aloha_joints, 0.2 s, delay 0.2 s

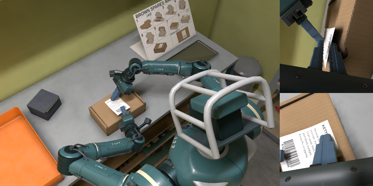R joints 77 25 -79 75 -83 61 -34, 571 -5 93, 13 59 -80, 98 -21 0, 0. L joints 84 25 -122 122 -18 -78 28, 480 5 95, 91 -37 -19, -20 0 -98, 12. Torso joints 335. Base. Camera -105 413 1131, 46 -41 -79, -65 -76 1
[1.473, 0.439, -2.127, 2.124, -0.309, -1.359, 0.492, 0.11, 1.352, 0.432, -1.379, 1.313, -1.449, 1.057, -0.591, 0.00, 0.335, 0.000, 0.000, 0.000]

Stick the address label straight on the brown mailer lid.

[1.676, 0.665, -2.116, 2.350, -0.006, -1.241, 0.370, 0.27, 1.364, 0.421, -1.366, 1.288, -1.420, 1.100, -0.677, 0.25, 0.334, 0.000, 0.000, 0.000]
